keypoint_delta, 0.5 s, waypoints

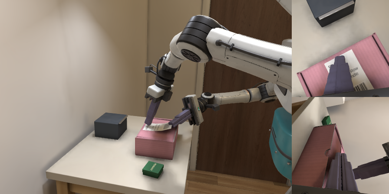R 114 345 834, -70 19 -69, -33 -94 7, 0. L 17 340 848, -29 94 18, 53 0 85, 0. Base. Camera 1258, 0 27 96, 100 -2 0

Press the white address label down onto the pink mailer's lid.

R499496500505514499495486501 L500512500500500501500500501
